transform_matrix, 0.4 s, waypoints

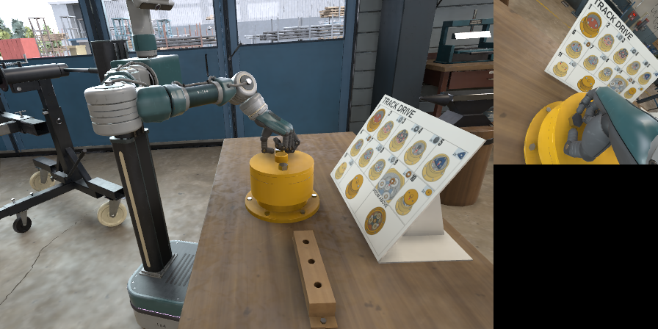R 543 -173 128, -1 -1 -100, 99 13 -2, 17, tips 17 25 107, 17 69 108, 6 44 75, -10 41 66, -21 39 59. Base. Camera 687 -963 453, -27 87 -40, 96 27 -6
matrix: -0.133 0.991 -0.014 0.543 0.991 0.133 -0.014 -0.173 -0.012 -0.015 -1.000 0.128; gripper: 0.017; thumb: 0.017 0.025 0.107; index: 0.017 0.069 0.108; middle: 0.006 0.044 0.075; ring: -0.010 0.041 0.066; little: -0.021 0.039 0.059
base: 0.000 0.000 0.000

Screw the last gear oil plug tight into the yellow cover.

matrix: -0.744 0.668 -0.011 0.543 0.668 0.745 0.000 -0.171 0.008 -0.008 -1.000 0.128; gripper: 0.016; thumb: 0.017 0.026 0.107; index: 0.017 0.067 0.108; ring: -0.010 0.041 0.065
base: 0.000 0.000 0.001
